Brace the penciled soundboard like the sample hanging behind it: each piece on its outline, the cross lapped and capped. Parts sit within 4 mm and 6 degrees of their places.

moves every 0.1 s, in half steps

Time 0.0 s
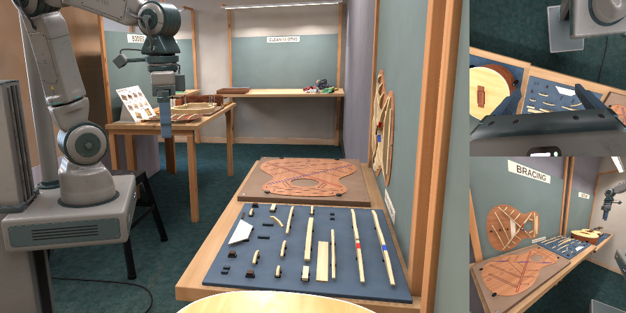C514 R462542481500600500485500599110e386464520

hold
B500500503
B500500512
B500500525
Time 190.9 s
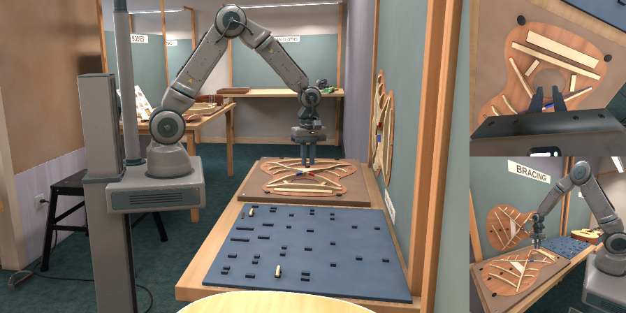C514 R561597608501600502403501477018e497478605

R428498424498518502500
R427500422498518502500
R427500420500518500500
R427500422500518500500
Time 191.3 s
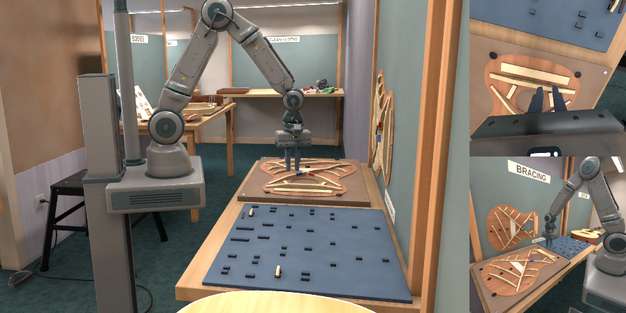C514 R545597591501600501400501491018e488472598

R427500422498518500500
R429500421498518502500
R431500421498518500500
R431502421500518500500
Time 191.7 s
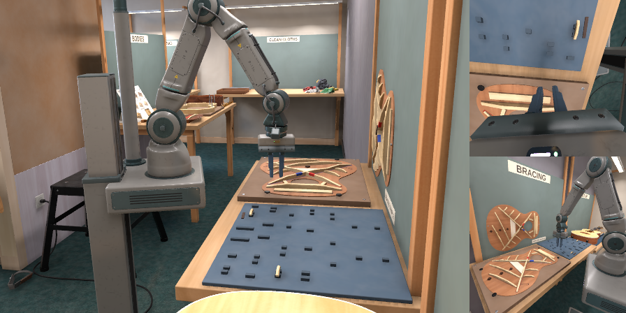C514 R530597574501600501400501504018e480469592

R432504423500518500500
R437508428498516502500
R447510438498514502500
R461512453498512500500e501502487
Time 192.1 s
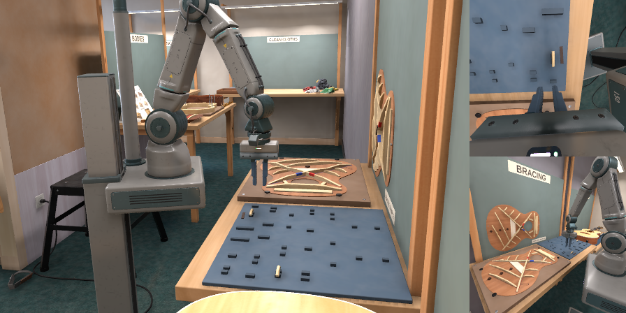C514 R517599559500600501401500516018e476468586

R472512465500508500500e504504491
R483510479500504500500e505504493
R491506488e503502495
R497502497498502500500e503500497
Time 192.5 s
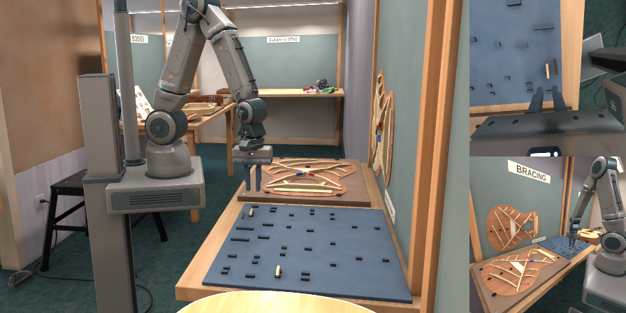C514 R513601553501600501402500520018e477468584

Re502500500
R500500500
hold
hold
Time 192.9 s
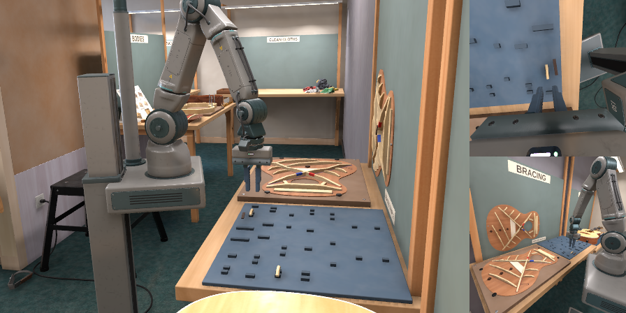C514 R512601553500600500402500521018e477468584

R497512488
R493524479
R495532477
R494534481
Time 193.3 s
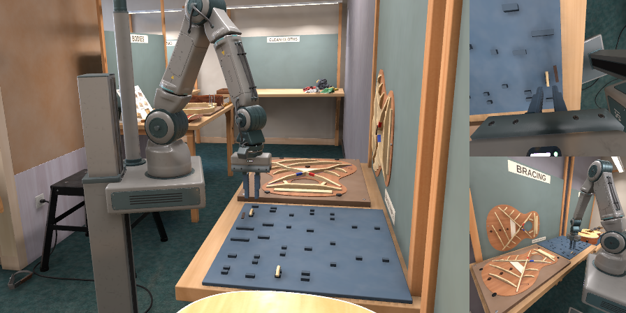C514 R511606549500600500402500521018e481470581

R495536487
R498538492
R500532498
R500524500
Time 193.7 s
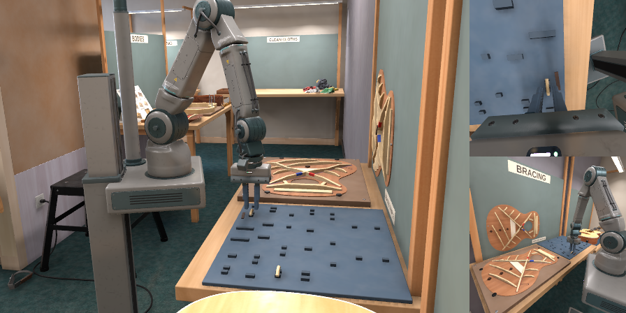C514 R511613548500600500402500521018e487474575

R498516500
R500512500
R500506500
hold
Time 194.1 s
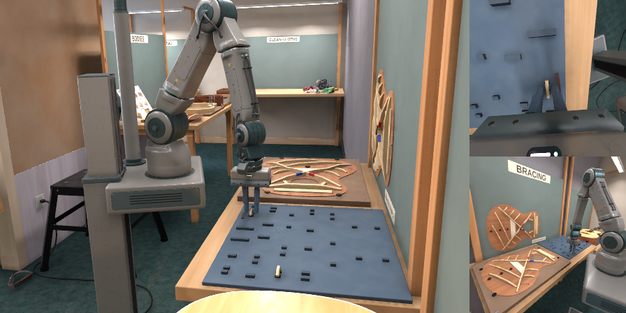C514 R511615548500600500402500521018e488476573

R500500500
hold
R500500500498500500482
hold
hold
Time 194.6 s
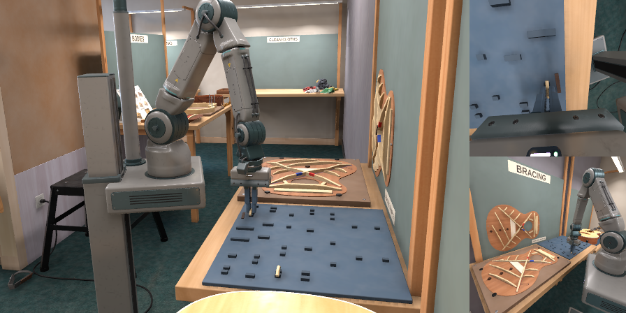C514 R511615548500600499402500521005e489476573

hold
hold
hold
R500480500
R500460502
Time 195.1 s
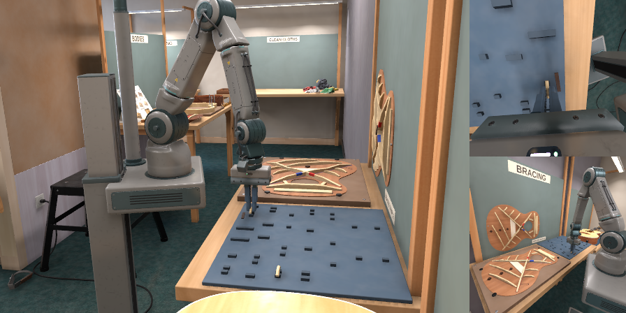C514 R511613548500600499402500521005e488475574

R502444510500504500500
R505440523500508500500
R510444547500512500500
R512454573500516500500
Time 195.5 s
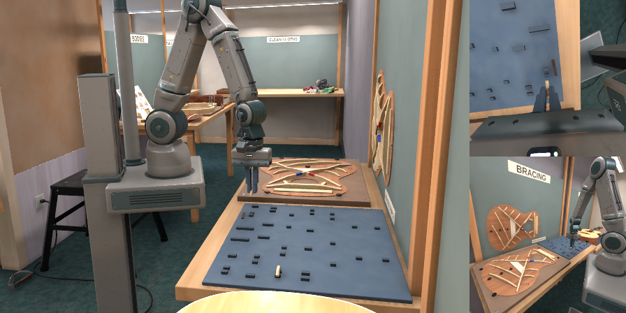C514 R512601555501600499404501527005e478469584

R516468593500516502500
R518480600500518502500
R519490604502518500500
R519496604502518500500
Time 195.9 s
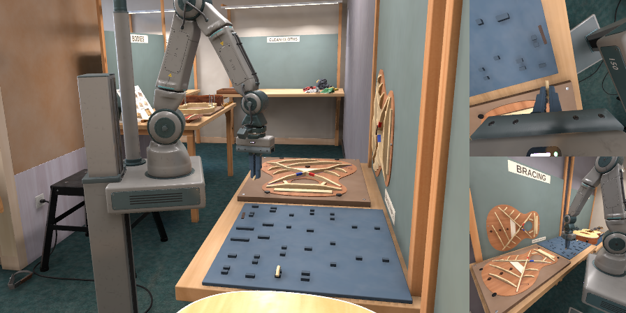C514 R516597577500600499408500539005e471466594

R520500606500518500500
R521500606500518500500
R520500606502518500500
R519500604502520500500
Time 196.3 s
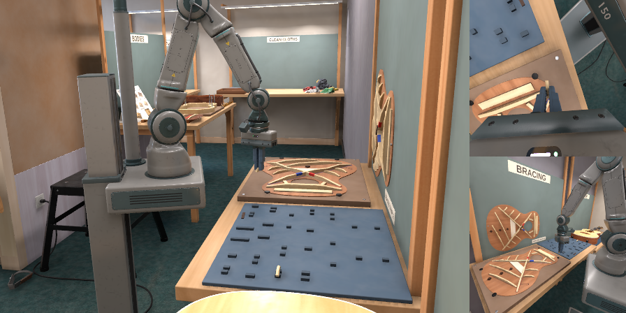C514 R520597597500600499413501550005e471466601

R519500604500520500500
R520500606500518500500
R520500606502518500500e513510548
R521500604502518500500
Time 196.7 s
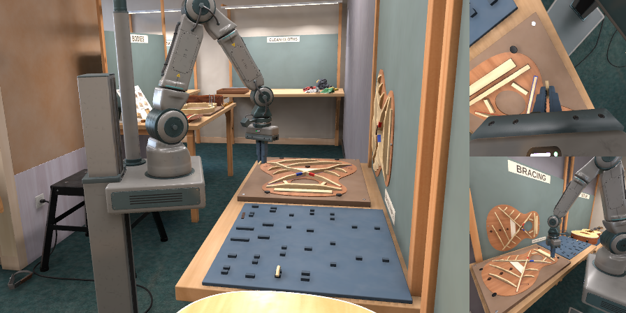C514 R524597622500600500422500563005e473467610

R519500604502518500500
R519500604500518500500
R521500606500518500500
R521502606500518500500
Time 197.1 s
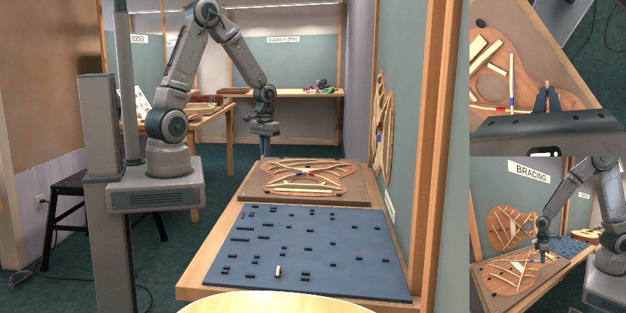C514 R528597645500600499431501572005e476471621

R519506604502518500500
R519514602502518500500
R516522591502516500500
R515528577500514500500
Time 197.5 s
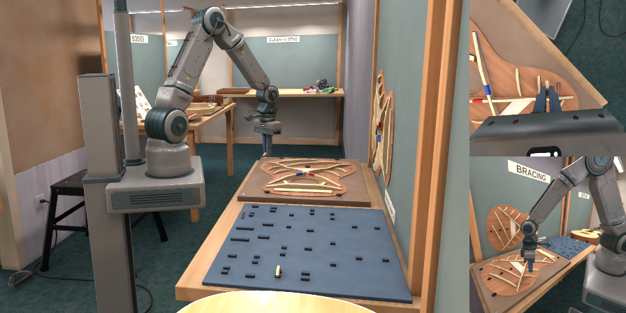C514 R532600666500600500441500580005e480477634

R510528555502510500500
R508524537502508500500
R504516520
R502510510500502500500
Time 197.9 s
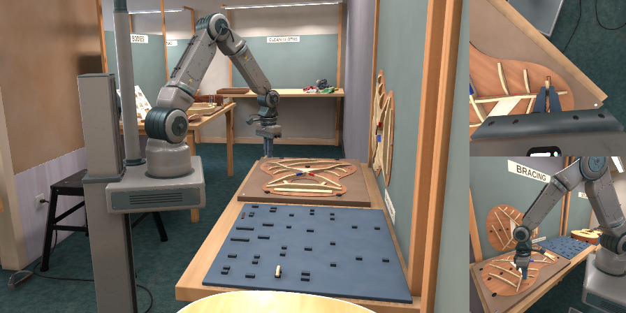C514 R533605673500600500445500583005e483482640

R501504504
hold
hold
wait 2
R500512502500502498500
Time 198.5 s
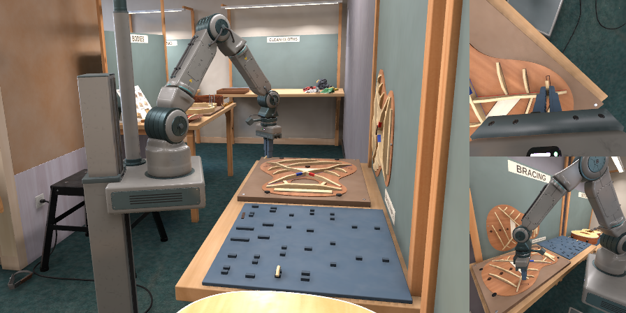C514 R533605674500600500445500583005e483482641

R501522504
R498528502
R500528500
R500524498
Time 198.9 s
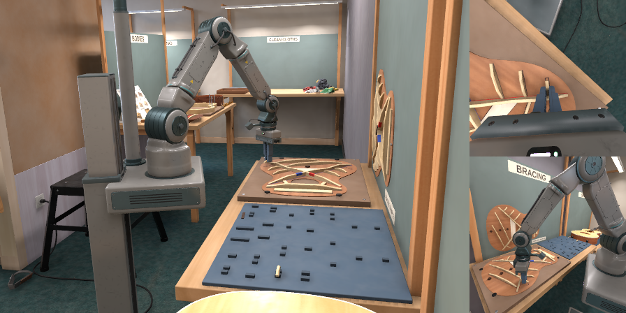C514 R533610674501600500446500584005e485485643

R500520500
R500514500
R500510500
hold
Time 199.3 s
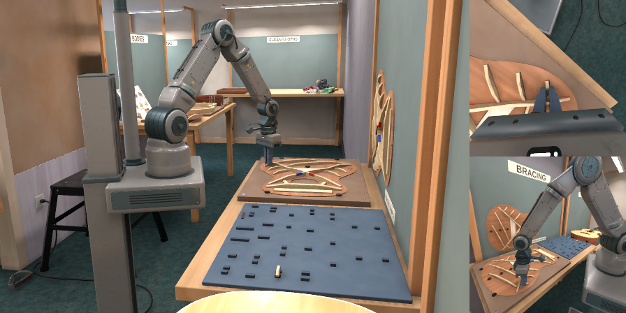C514 R533613674501600500446500584005e487487645

hold
R500504500500500500512
hold
hold
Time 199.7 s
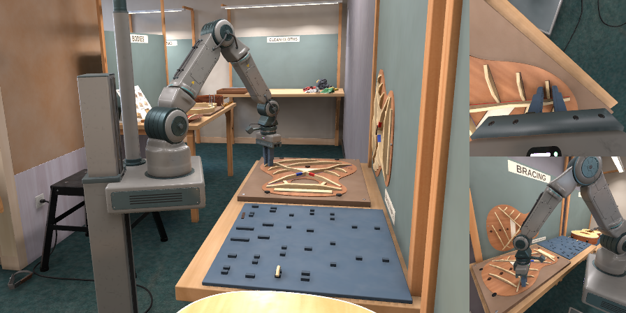C514 R533614674501600500446500584017e487487645

hold
hold
hold
R500480500e484490500
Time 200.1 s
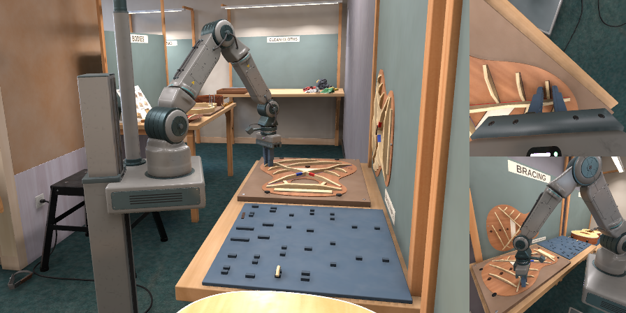C514 R533614674501600500446500584017e487487645

R500458498e475480489
R497444488500508500500
R498442474500516500500
R497446448500522500500
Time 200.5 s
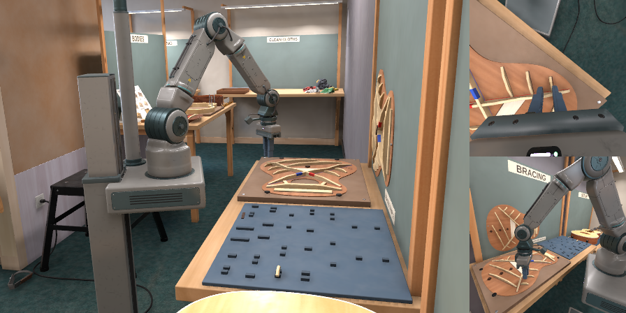C514 R533602670501600501452500588017e481481640

R495456423500528500500
R494470401500532500500
R492482391500534500500
R491492387498534500500
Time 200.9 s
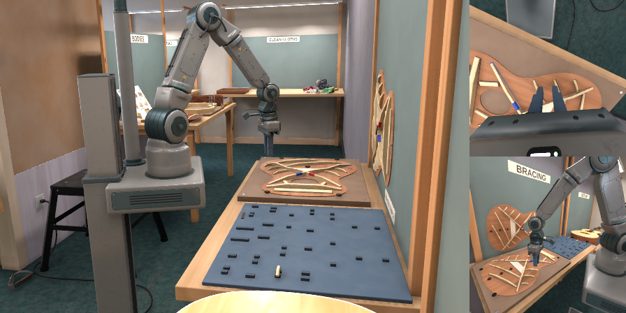C514 R532597652501600501471500596017e476474629

R493498387498534500500
R493500387498534500500
R493500387500534500500
R491500387500534500500
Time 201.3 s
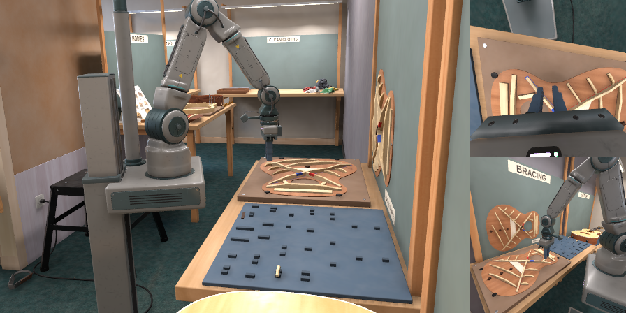C514 R530597625501600501499500600017e475470619

R491500387500534500500
R493500387498534502500
R493500387498534502500e508498474
R493500387500534500500e510498473
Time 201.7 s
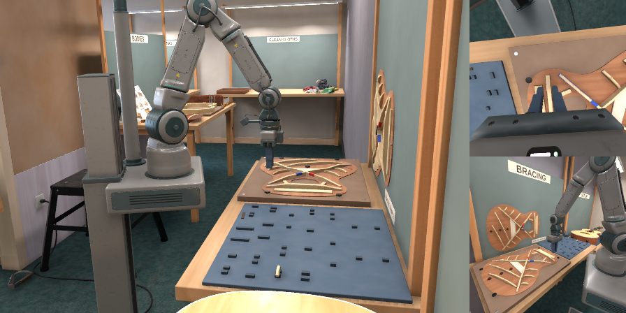C514 R529597600500600500524500597017e476469611

R491500387500534500500
R493500387498534500500
R493502387498534500500
R493502387498534500500
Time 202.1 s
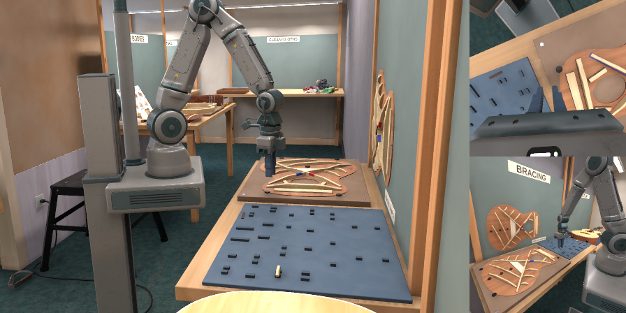C514 R527597576500600500548500588017e480469604

R493500387500534500500
R493500387500534500500
R493502387500534500500
R493502387500534500500
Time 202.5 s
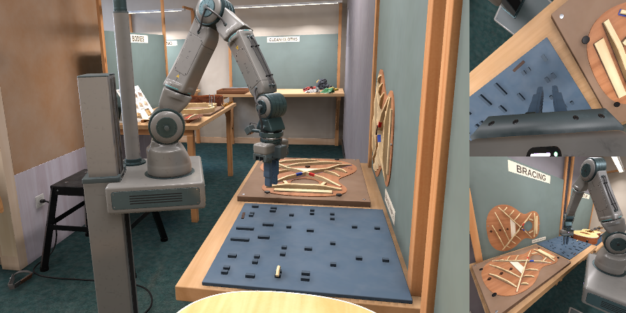C514 R526597552500600501569499573017e487472596

R493502387498534500500
R493502387498534500500e544528457
R493502387500534500500e543532454
R493500387500534500500e542534448
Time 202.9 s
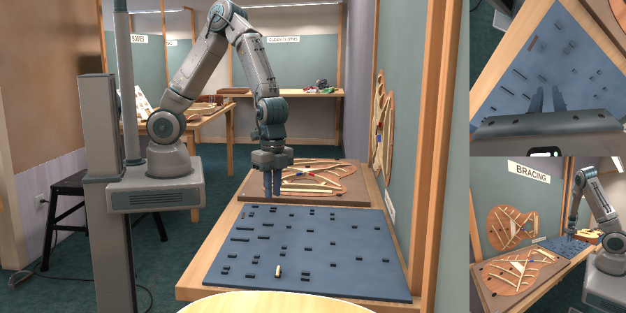C514 R525597527500600501585500553017e496478586

R491500387500534500500e538536442
R493502387500534500500
R493502385498534500500
R493502385498534500500
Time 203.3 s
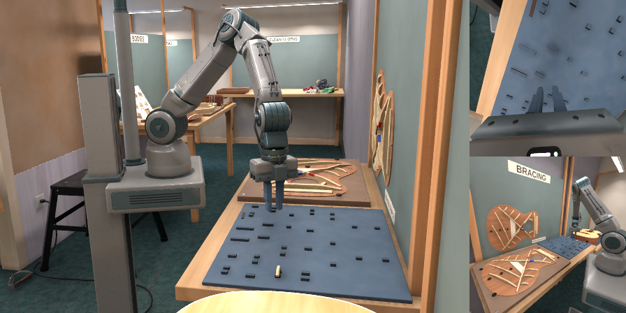C514 R523597503500600500595500530017e504486573

R491502387500534498500
R491502387500534498500
R493502387500534500500
R493502387500534500500
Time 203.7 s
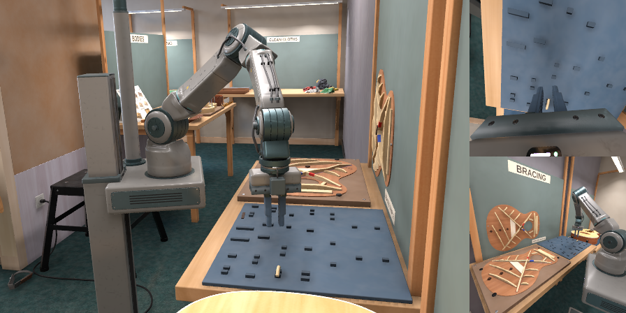C514 R522597479500600501600500506017e508498557

R492504389500532500500e505568423
R492508399498530498500e501566430
R495510415498526498500
R496510437500520500500
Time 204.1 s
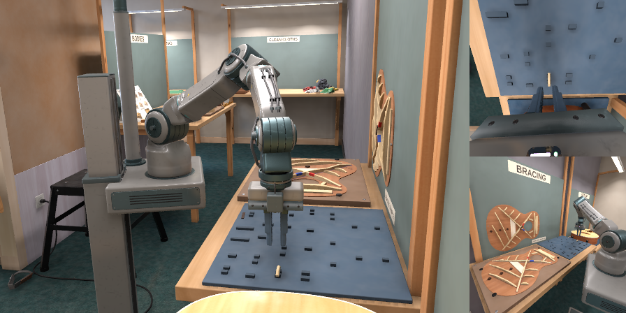C514 R521599460500600501599500486017e508512542

R496508456500512500500
R498508474498508498500
R499504486
R499502494500502500500
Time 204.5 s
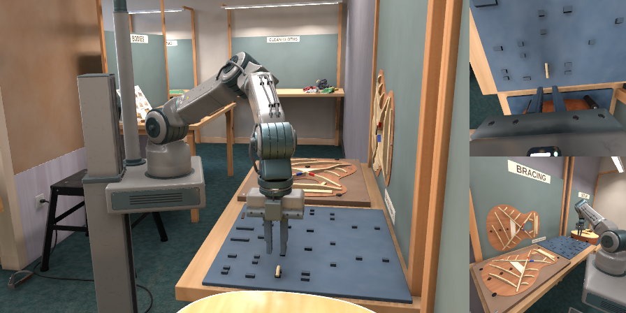C514 R520600454500600500598500480017e507517536

hold
hold
R500498502
hold
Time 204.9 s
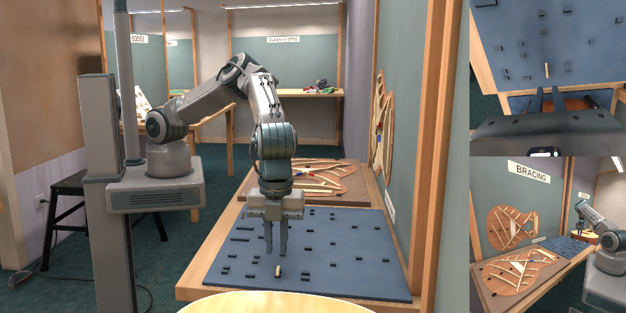C514 R520600453500600501598500479017e506517536

hold
hold
R503510514
R506522527498500500500
R509530533
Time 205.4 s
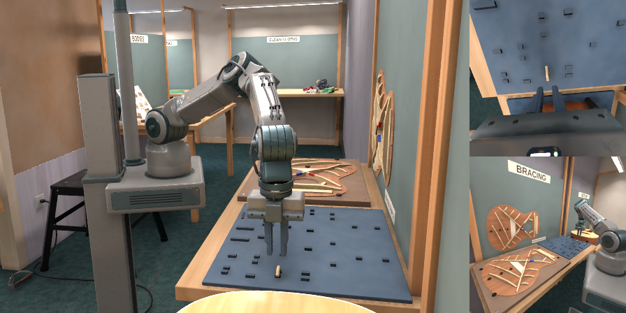C514 R521602456500600500598500479017e508516538

R507532529498500500500
R504536518
R502536510498498500500
R501532504
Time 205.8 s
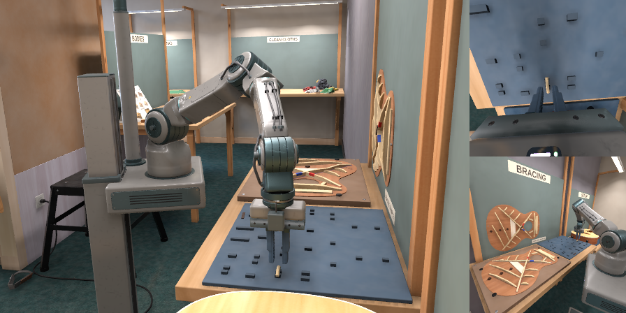C514 R522610460500600499598500480017e510517540

R498526502
R500518500
R500512500
hold
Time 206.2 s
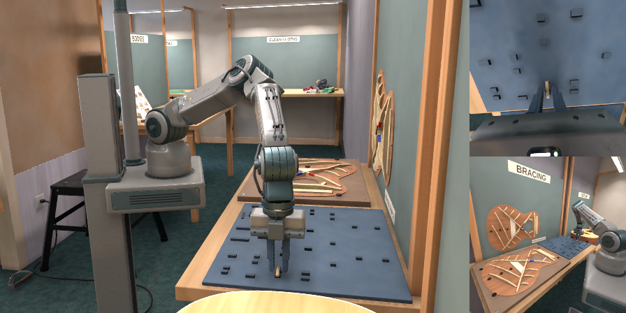C514 R522614460500600499598500480017e511519540

hold
hold
R500500500500500500482
hold
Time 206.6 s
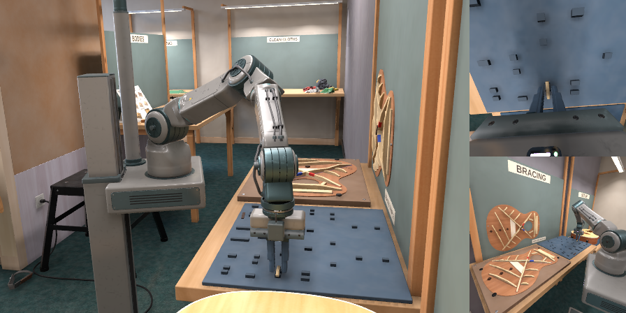C514 R522614460500600499598500480006e511519539

hold
hold
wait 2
R500480500
R500460502
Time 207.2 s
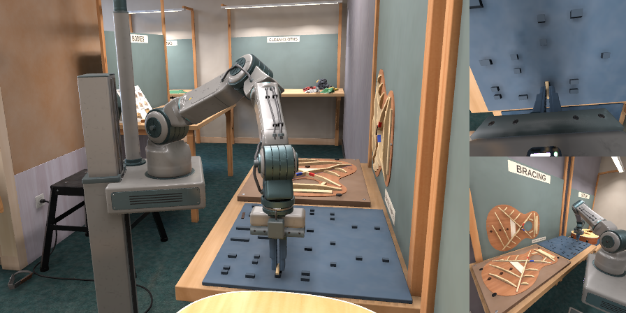C514 R522613460500600499598500480006e511518540

R507444511500498500500
R511440524500496500500e503464532
R523446548500492500500e511458551
R532458571500490500500
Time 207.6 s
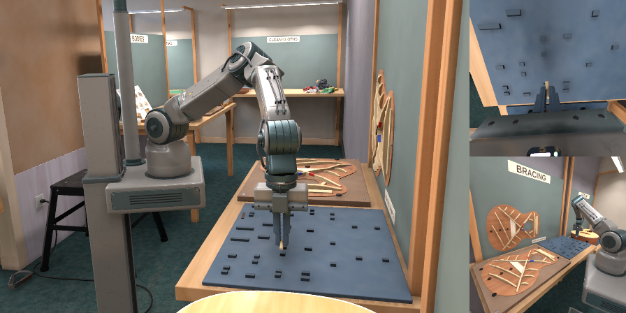C514 R525600468501600498599499484006e511510547

R540472589500490502500
R544484599500490502500
R545492603502488502500
R545496601502488500500
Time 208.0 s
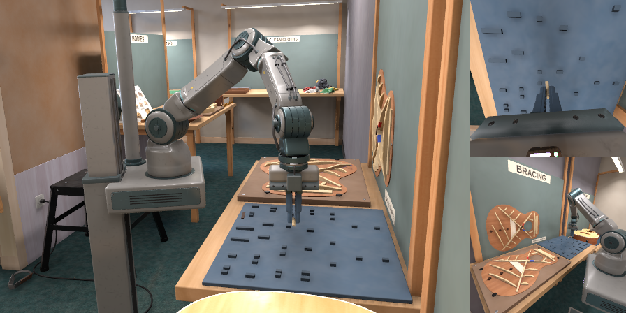C514 R534597489500600499600500493006e514501563

R545498601500488500500
R545500603500488500500
R547498602500490500500e504480573
R547498600500490500500e503484571
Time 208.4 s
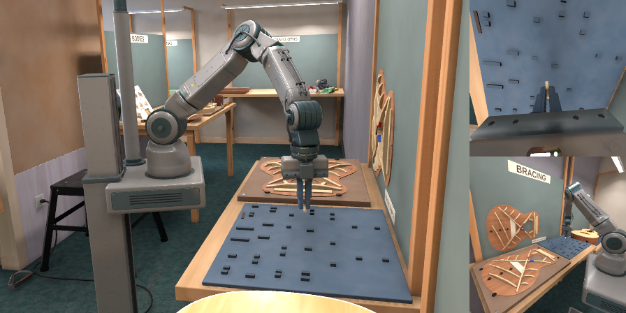C514 R544597510501600499600499500006e514494578

R545498601502488500500e501486567
R545500601502488502500e498486564
R547500600500490502500e495488562
R547500600500488500500e493490561
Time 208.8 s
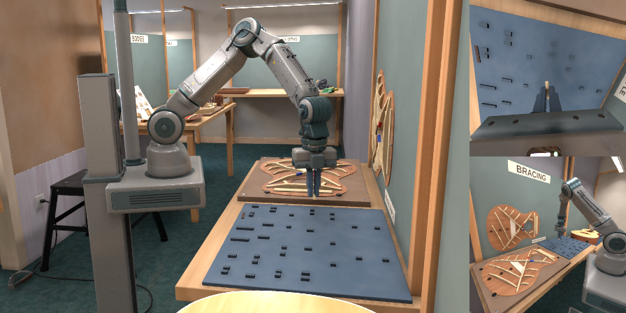C514 R554597532500600499600500509006e514492592

R545500603502488500500
R545498601502488500500
R547498600500490500500
R547500600500490500500
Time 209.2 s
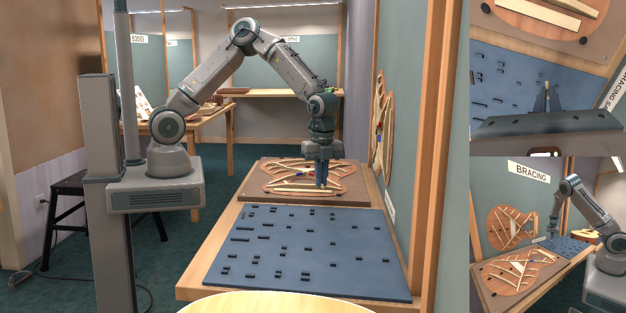C514 R562597551500600499599500516006e512490605

R547500600500488500500
R547500600502488500500
R547500602502488500500
R547500600500488500500e500516553
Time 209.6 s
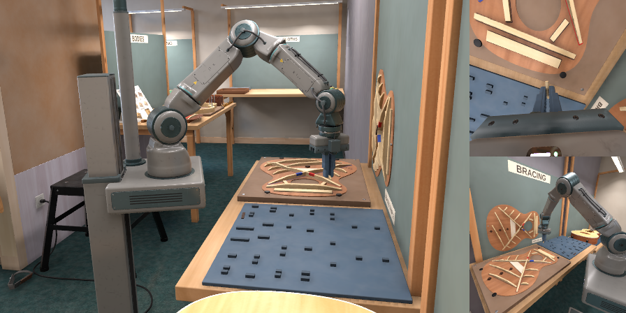C514 R573597576500600500597500526006e511492615

R547500600500488500500
R547500600502490500500
R547500600502490500500
R547500600500488500500
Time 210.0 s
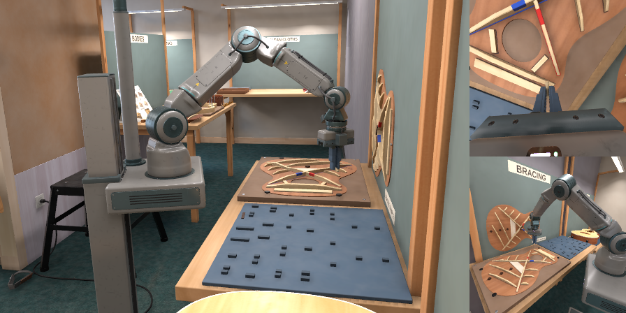C514 R583597597500600500594500534006e512496625

R547500600500488500500
R547500600502488500500
R547500600502490500500
R547500600500490500500e513542538
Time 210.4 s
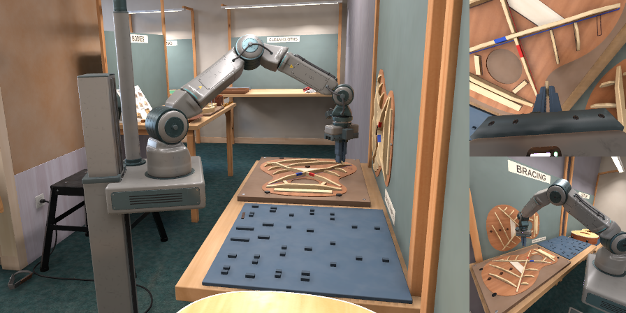C514 R593596619500600500591500541006e514503632

R547500600500488500500e516548535
R547502600502488500500
R548506598502488498500
R546514596502490498500
